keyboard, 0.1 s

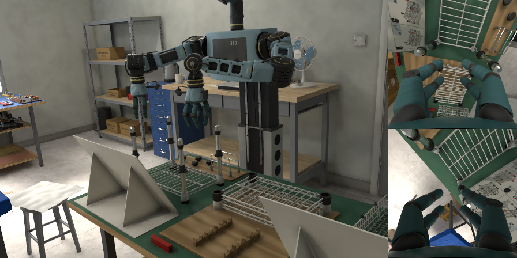R -249 331 1517, -1 100 -1, 13 0 -99, 32, tips 18 -24 131, 19 24 131, -19 24 131, -19 -24 131. L -9 333 1306, -1 100 -1, 58 1 82, 32, tips 19 24 131, 19 -24 131, -19 -24 131, -19 24 131. Base. Camera 627, -2 26 96, 100 7 0

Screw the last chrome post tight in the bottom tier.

R> d8 w6 q12 x1 L> d13 w14 q12
